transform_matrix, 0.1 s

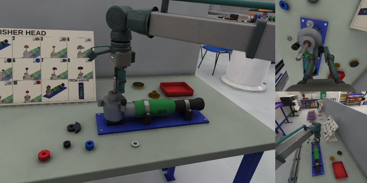R 740 -602 120, 0 0 -100, 19 -98 0, 18. Base. Camera 846 -4 403, -25 -86 -44, -97 25 7
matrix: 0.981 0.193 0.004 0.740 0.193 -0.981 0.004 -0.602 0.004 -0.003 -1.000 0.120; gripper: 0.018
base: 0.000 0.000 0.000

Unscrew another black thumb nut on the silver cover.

matrix: 0.634 0.773 0.007 0.740 0.773 -0.634 0.000 -0.602 0.004 0.006 -1.000 0.119; gripper: 0.014
